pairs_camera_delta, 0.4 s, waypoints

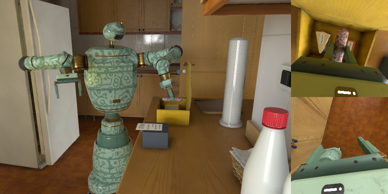R -430 -10 1233, 15 99 -6, -91 11 -39, 110. L 161 6 1292, 34 92 19, -13 24 -96, 34. Base. Camera 451, 0 -97 -25

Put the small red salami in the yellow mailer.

R: position x=+0 y=+0 z=+0 | L: position x=+9 y=+52 z=+13 rotation rx=+0.0 ry=+0.1 rz=-0.5 grip=-3 | base forward=+0 left=+0 turn_left=+0.0
